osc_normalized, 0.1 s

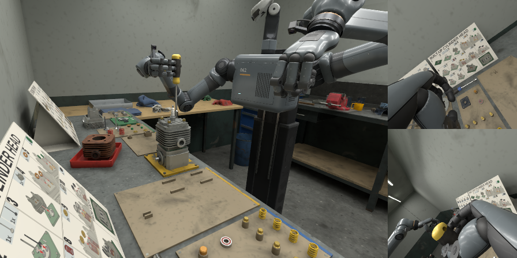R 516 -79 370, -47 88 -1, 88 47 3, 25, tips 17 24 123, 25 66 125, 6 66 124, -14 64 121. L 539 374 318, 0 0 -100, -100 0 0, 6, tips 17 -30 108, 25 -62 109, 6 -44 75, -13 -40 66. Base. Camera 977 584 379, -62 -73 -29, -77 64 4

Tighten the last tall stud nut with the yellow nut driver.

[0.000, 0.000, 0.000, -0.001, 0.000, -0.086, 0.78, 0.000, 0.000, 0.000, 0.000, 0.000, 0.000, 0.000, 0.000, 0.000, 0.006, -0.005, 0.001, 0.000, 0.000, 0.000, 0.000, 0.000, 0.000, 0.88, 0.000, 0.000, 0.000, 0.000, 0.000, 0.000, 0.000, 0.000, 0.000, 0.000, 0.000, 0.000, 0.000, 0.000, 0.000]
